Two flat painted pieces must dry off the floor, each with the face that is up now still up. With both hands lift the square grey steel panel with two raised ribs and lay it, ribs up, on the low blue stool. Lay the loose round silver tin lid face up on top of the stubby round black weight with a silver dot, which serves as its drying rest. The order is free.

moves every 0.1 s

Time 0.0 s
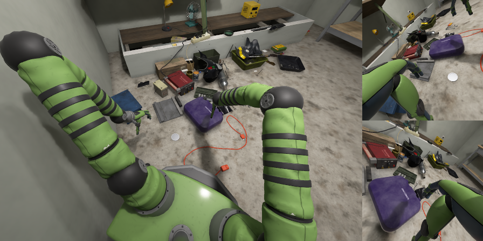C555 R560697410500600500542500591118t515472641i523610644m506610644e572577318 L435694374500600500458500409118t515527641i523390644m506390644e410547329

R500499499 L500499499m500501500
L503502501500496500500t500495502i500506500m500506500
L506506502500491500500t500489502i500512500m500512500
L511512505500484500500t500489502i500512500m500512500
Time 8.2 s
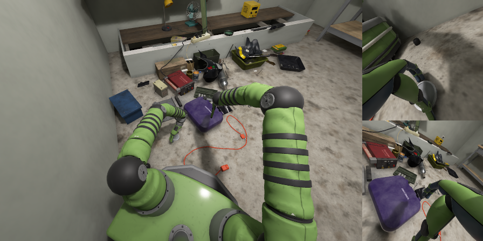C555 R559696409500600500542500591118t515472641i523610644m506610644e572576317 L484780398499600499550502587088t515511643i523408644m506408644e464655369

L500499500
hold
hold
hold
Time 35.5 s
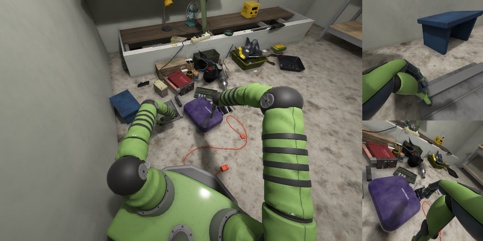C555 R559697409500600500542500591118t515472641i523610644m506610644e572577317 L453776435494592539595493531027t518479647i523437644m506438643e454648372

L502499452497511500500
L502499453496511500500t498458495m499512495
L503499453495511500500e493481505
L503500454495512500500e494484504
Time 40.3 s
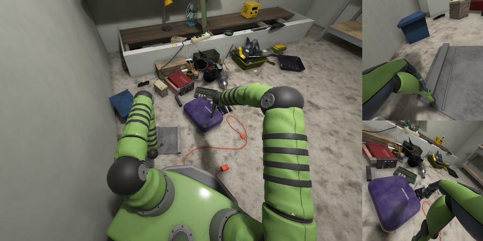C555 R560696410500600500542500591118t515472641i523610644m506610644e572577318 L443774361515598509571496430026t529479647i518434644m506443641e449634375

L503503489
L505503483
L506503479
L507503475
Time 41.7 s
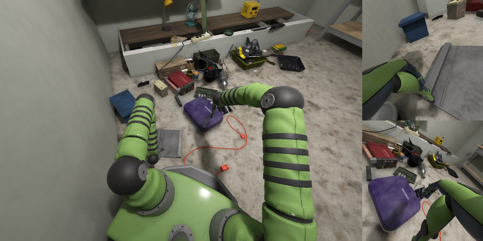C555 R560696410500600500542500591118t515472641i523610644m506610644e572576317 L445774353515598510569497428029t528475647i519425646m506437644e450639375

Lt498503500i500501499m500499499
Lt498503500i500501499m500498499
L501500499500502500500t494513500i502497499m500492500
Lt491515499i502498498m501491500
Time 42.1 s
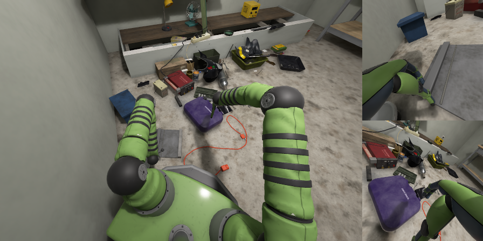C555 R560696410500600500542500591118t515472641i523610644m506610644e572576317 L446775353515598509567496426044t524485647i520421645m506430643e451640374

Lt489512499i503500498m501495501
Lt493503499i503502498
Lt497499500i503503499m500502501
Lt499498500i503503499
Li503504500
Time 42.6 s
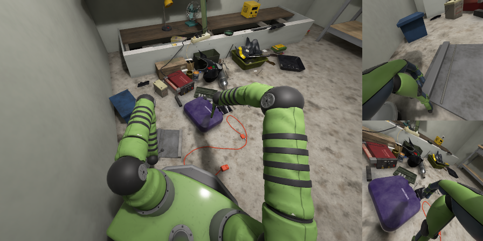C555 R560696410500600500542500591118t515472641i523610644m506610644e572576317 L445775352515598509567496426051t515491646i523421643m506429644e451640374

hold
L502499501i502505500
hold
Li501505500
hold
Li500505500
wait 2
L500486506i500504499
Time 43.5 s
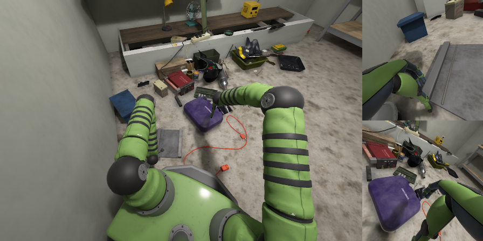C555 R560696410500600500542500591118t515472641i523610644m506610644e572576317 L445775353515598509567497426049t515490646i524423644m506429644e451640374

L496474512
L487464522503499500500
L475464529507498500500t500503500i500499500m500497500
L462475535511495501500i499496501
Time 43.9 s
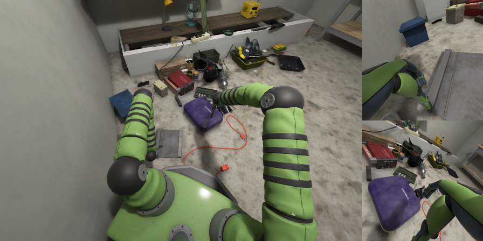C555 R560696410500600500542500591118t515472641i523610644m506610644e572576317 L443768357515598510568497426048t515490646i524427643m506429644e448630376

L454487538515494502500i499497501
L449497540517493502500i499500500
L447501541518492502500i500502500
L446502541518492502500
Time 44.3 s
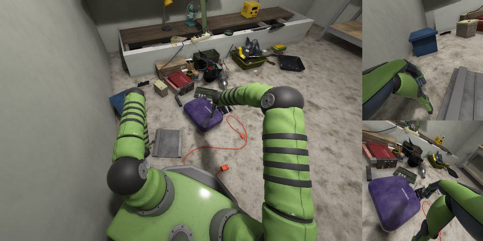C555 R559696410500600500542500591118t515472641i523610644m506610644e572576317 L426763372512595529573511433053t515493646i523424644m506426644e438629375

L446502541518492502500
L447502541518492502500i500501500
L447502541518492502500
L447502541518492502500
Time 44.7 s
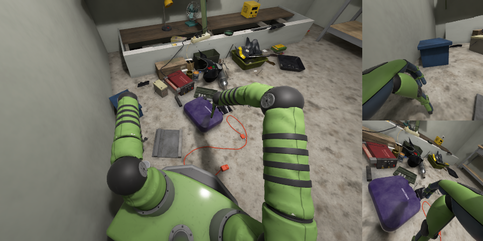C555 R560696410500600500542500591118t515472641i523610644m506610644e572576317 L408764387506588548578525443052t515493646i523426644m506426644e428635372

L447502541519492502500
L447502542519492502500
L448504542518492502500
L449507543515493502500e484529485
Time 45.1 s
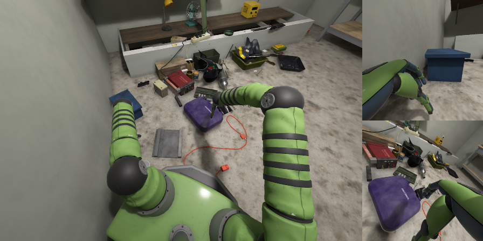C555 R560696410500600500542500591118t515472641i523610644m506610644e572576317 L391765401500576565582537457052t515493646i523426644m506426644e420642367

L452510544512494502500
L459513541
L468513536
L480509523
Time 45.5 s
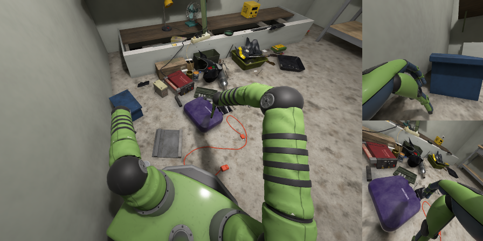C555 R560697410500600500542500591118t515472641i523610644m506610644e572577318 L377768414495569572583542465052t515493646i523426644m506426644e416652362

L490504512
L497501503500500500500
hold
hold
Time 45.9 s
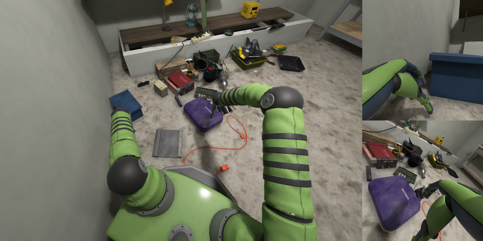C555 R560697410500600500542500591118t515472641i523610644m506610644e572577317 L374770418495569573583543465052t515493646i523426644m506426644e416654361

L494499507
L489499515
L483499521500499500500
L482498523
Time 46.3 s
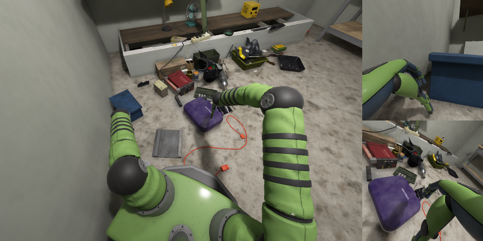C555 R560697410500600500542500591118t515472641i523610644m506610644e572577317 L370771423495569573584543465052t515493646i523426644m506426644e415655361

L481498524
L481498524500499500500
L485499524501500499500
L490500523502502497500
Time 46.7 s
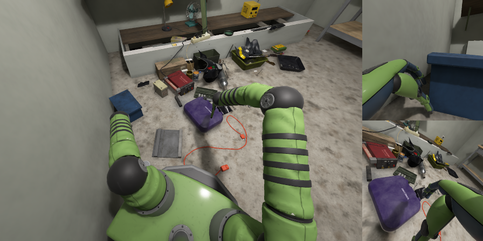C555 R560697410500600500542500591118t515472641i523610644m506610644e572577317 L364771431495568573584542466052t515493646i523426644m506426644e413657359

L500502520503505494500
L508504518504508491500
L514505515505510490500
L515505513505510490500
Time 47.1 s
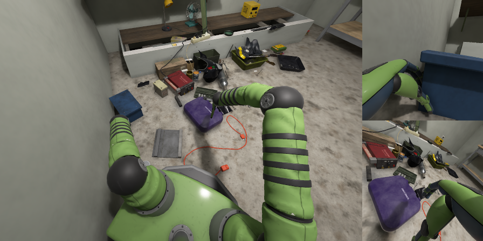C555 R560697410500600500542500591118t515472641i523610644m506610644e572577317 L367772437508565576585536460052t515493646i523426644m506426644e412662356

L511503509504507493500
hold
hold
hold
hold
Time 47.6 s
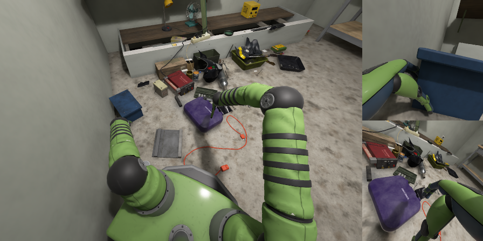C555 R560697410500600500542500591118t515472641i523610644m506610644e572577317 L370773439514562577584533457052t515493646i523426644m506426644e412665354

Lt500499500i500503500m500504500
Lt500496500i500505500m500506500
Li500505500m500506500
Lt500496500i500505500m500506500
Lt500495500i500505500m500506500
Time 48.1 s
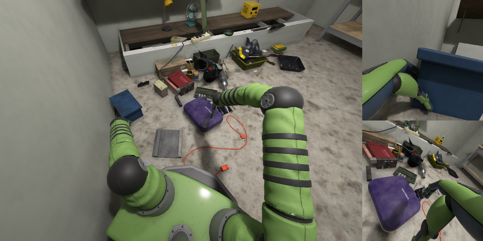C555 R560697410500600500542500591118t515472641i523610644m506610644e572577317 L370773439514562577584533457042t515489646i523431644m506433644e412665354

Lt500495500i500505500m500506499
Lt499500500i500505500m500506500
Lt500501500i500505500m500506500
Li500505500m500505500
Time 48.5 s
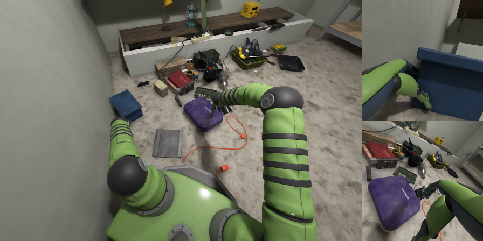C555 R560697410500600500542500591118t515472641i523610644m506610644e572577317 L370773439514562577584533457033t515487646i523437644m506440644e412665354

L500498500i500505500m500506500
Li500505500m500501500
Li500505500m500500499
Li500506500
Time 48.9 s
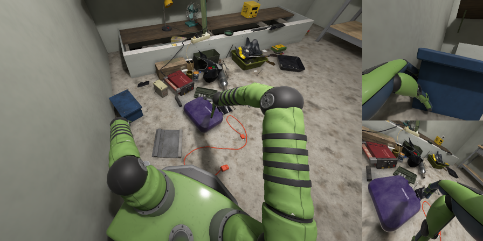C555 R560697410500600500542500591118t515472641i523610644m506610644e572577317 L370773439514562577584533457030t515488646i523443644m506442644e412665354

Lt500492501i499504498m500505498
Lt501476501i497513494m499510496
Lt502461499i496520489m499514494
Lt503458497i496523488m499515493
Lt503458497i496524488m500516493
hold
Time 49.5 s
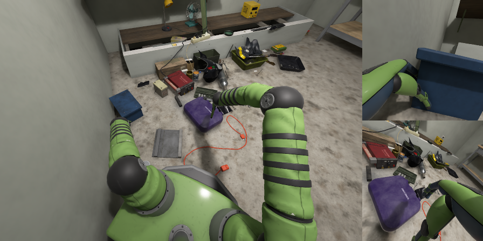C555 R560697410500600500542500591118t515472641i523610644m506610644e572577318 L370773439515563577584533457024t514484647i521445644m506444644e412665354

Li499525488
L499499499t505459497
hold
hold
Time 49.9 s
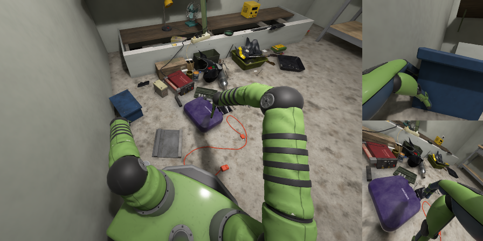C555 R560697410500600500542500591118t515472641i523610644m506610644e572577317 L370773439515563576584532457024t515484647i525445644m508444645e412665354

L503497494501500501500
L506497486501501501500
L511497476501502502500
L514497467
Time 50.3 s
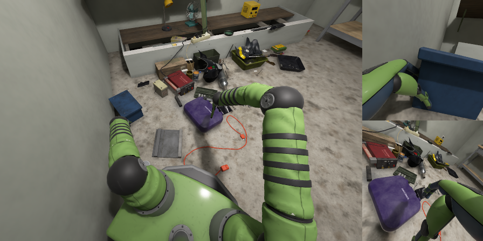C555 R560697409500600500542500591118t515472641i523610644m506610644e572577317 L372773436516563576584531456023t515483647i525445644m508444645e412663355

L516497462501502502500
L516497460501502501500
L517497460501503501500
L517497460t503461497m498516492e502494504
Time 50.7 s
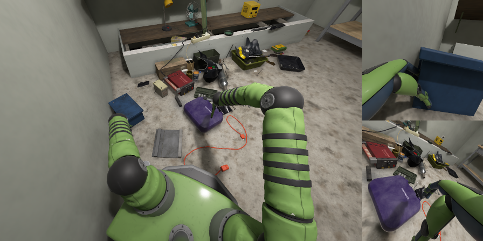C555 R560697409500600500542500591118t515472641i523610644m506610644e572577317 L377773424517563576583532455023t515482647i526444645m508444645e411659357

L516497459501503501500
L516497459500503501500
L514497459501503501500
L514497459501503500500i493526486
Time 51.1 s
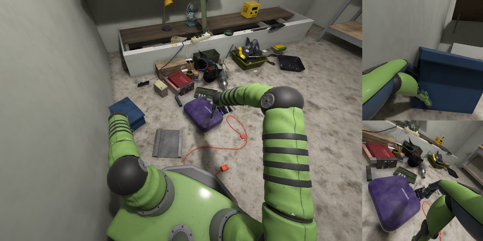C555 R560697409500600500542500591118t515472641i523610644m506610644e572577317 L382773412519563575582532453022t516481648i526444645m507444645e411657357

L514497459501503500500
L514497457500504500500
L514497458501504501500
L513497459501504501500
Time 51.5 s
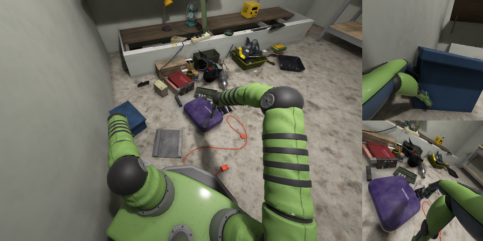C555 R560697409500600500542500591118t515472641i523610644m506610644e572577317 L387773399521563575581532450022t517482648i527444645m507445645e410658357

L513497459
L513497459501504500500
L513497459
L513497461501504500500e501511495
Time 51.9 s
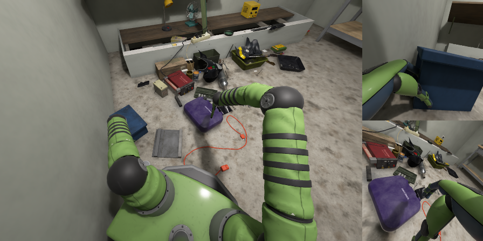C555 R560697409500600500542500591118t515472641i523610644m506610644e572577317 L390773387523563574579532448022t517482648i527444645m507445645e409660355

L512497465i491527485m499514493
L510497470501503501500
L506497480
hold
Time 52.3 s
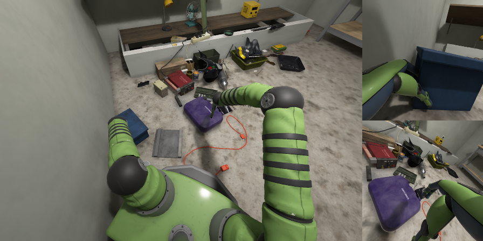C555 R560696409500600500542500591118t515472641i523610644m506610644e572577317 L394773376524563574578533447022t517481648i526444645m507445645e410663354

hold
hold
hold
R495503497501495500500t500503501i500497500m500497500 Lt502471499i494521490m499510496
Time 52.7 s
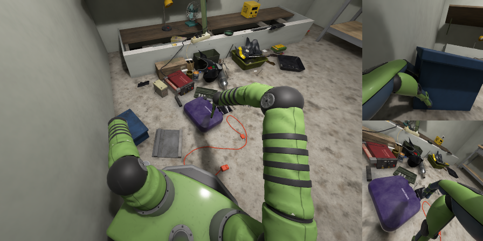C555 R560696410500600500542500591118t515472641i523610644m506610644e572577317 L395773375525563574578533446022t517482648i525444645m507445645e410663353

R489508494503490500500t500508502i500492500m500492500 L500497499500501500500t500490500i498507497m500504498
R482512490504484500500t500510502i500488500m500488500 Lt500501500i501500500m500499500
R478515488505481500500t500510503i500488500m500488500 Lt500501500i502499500
R476516486505480500500t500511501i500488500m500488500 Lt500502500i501499499m500499499
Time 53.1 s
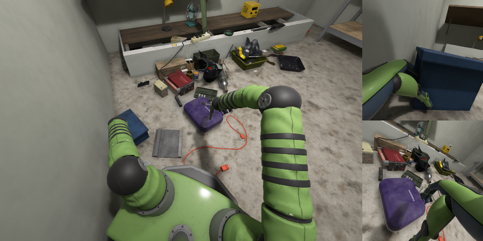C555 R555700408500600504528497596100t515483644i523598644m506598644e570576317 L395773375525563574577533446027t516484648i526442645m507443645e410663354

R477518486505480500500t500510500i500488500m500488500 Lt500502500i500498499m500498499
R477518486504479501500i500488500m500488500 Lt500506499i499494499m500493499
R476517487505479501500t500505500i500488500m500488500 Lt500513498i499484499m499486499
R476516487505479501500t500503498i500488500m500488500 L499498498499497501500i498484499m499484499
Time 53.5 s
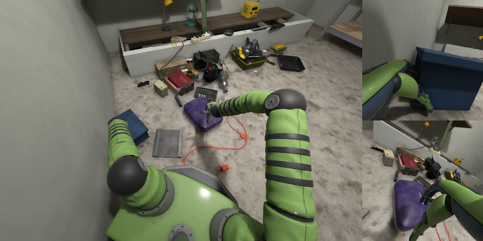C555 R546707403499600509503491600074t515492645i523580644m506581644e577580318 L395772375525563574577533446048t516493647i525430644m507432644e410663354

R476515488505479500500t500508499i500489500m500489500 L497497496498494503500t499507499i498491500m499490500
R477515488505479500500t500508501i500495500m500495500 L494495493497490506500t499501499m500496500
R476516488505479501500t500509501i500497500m500496500 L492495490497487509500t499498500i499501500
R477517487505479501500t500512502 L491494489496484510500t500496500
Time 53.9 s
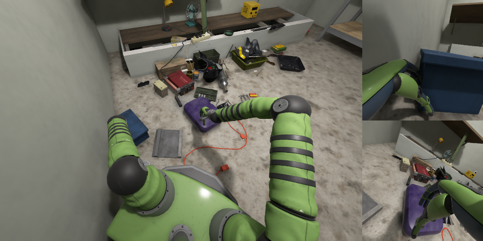C555 R539712399496599514479486597056t515502645i523572644m506572644e586587319 L392772372513566574580537453056t515496646i523425644m506425644e409662354

R477516488506479501500t500503501i500497500 L492494487495484510500i500501500
R477516488506479501500t500513503i499490498m500495499 L498493484496485509500
R477516488506479501500t500503500i500500499m501500500 L506494478496488507500
R477516488505479501500i500503500m500501500 L516494473498492505500
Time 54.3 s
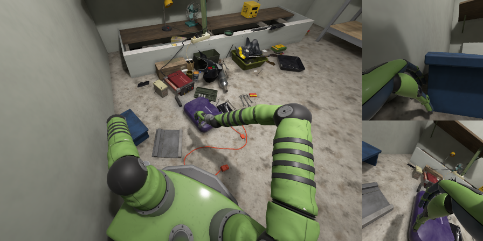C555 R531718396492598518457480588043t515511647i523568643m507570643e594597319 L391770366494570571583543465053t515493646i523426644m506425644e409660355

R477516488505479500500t500499498 L524494469
R478516488505480500500 L531495470498498501500
R478517487505480500500t500501500 L534495476495497499500
R478517488505480501500 L534495489491495498500
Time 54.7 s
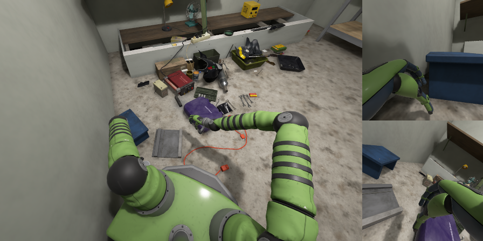C555 R523723392488597521438476575044t515512646i523571643m506571644e600608319 L400769357491573568584542466053t515493646i523426644m506425644e411662355

R477517488505479501500 L534494502487493497500
R477517488505479501500 L532494510484492496500
R477517488505479500500 L532495514482491495500t500497500i500503500m500503500
R477517488505479500500 L532495514482491495500t500496501m500501500
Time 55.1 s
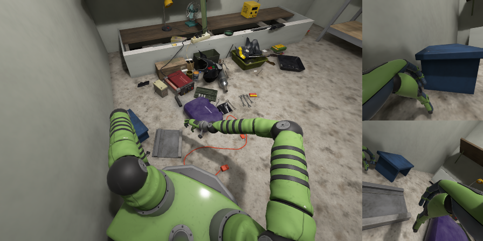C555 R515729388482596523423472557045t515511646i523571643m506571644e604621318 L410768359488584553589533468050t515492646i523427644m506427644e414654361

R477517488505479500500 L533495515482490496500t500486502i499509498m500505499
R478517488505479501500 L533495515482490496500t500498500i500502500m500501500
R478517488505479501500 L533495515481490496500t500490501i499506499m500504499
R478516489505479501500 L532495515481491495500t499505499i500497501m500500501
